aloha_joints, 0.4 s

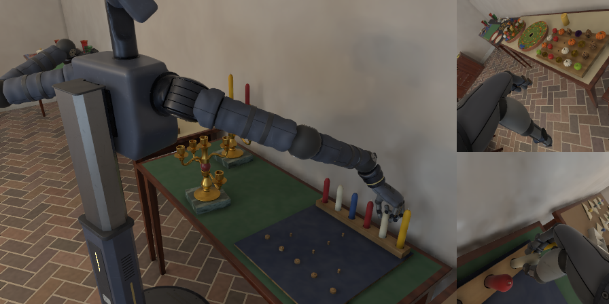R joints 55 56 -81 45 51 -52 85, 539 -657 117, -1 4 -100, 26 -96 -4, 15, tips 15 29 125, 24 58 126, 6 61 125, -10 40 66, -21 39 59. L joints 103 141 -82 133 69 -81 42, 200 579 423, 0 0 -100, -62 -78 0, 96, tips 15 12 123, 21 -106 124, 4 -106 125, -13 -107 122, -28 -104 102. Torso joints 810. Camera -570 -929 889, 67 59 -45, 65 -76 -3
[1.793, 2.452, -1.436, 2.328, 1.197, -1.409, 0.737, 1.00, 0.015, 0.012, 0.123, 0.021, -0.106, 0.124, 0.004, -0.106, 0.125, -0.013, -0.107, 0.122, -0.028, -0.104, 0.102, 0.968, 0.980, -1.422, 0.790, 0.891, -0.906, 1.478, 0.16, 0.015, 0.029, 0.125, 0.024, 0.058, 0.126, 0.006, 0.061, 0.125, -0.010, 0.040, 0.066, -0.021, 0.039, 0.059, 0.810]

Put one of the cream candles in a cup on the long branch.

[1.793, 2.453, -1.436, 2.328, 1.197, -1.409, 0.737, 1.00, 0.015, 0.012, 0.123, 0.021, -0.106, 0.124, 0.004, -0.106, 0.125, -0.013, -0.107, 0.122, -0.028, -0.104, 0.102, 0.974, 0.991, -1.419, 0.809, 0.889, -0.918, 1.479, 0.00, 0.016, 0.046, 0.120, 0.022, 0.049, 0.122, 0.006, 0.053, 0.122, -0.010, 0.040, 0.061, -0.020, 0.039, 0.054, 0.810]
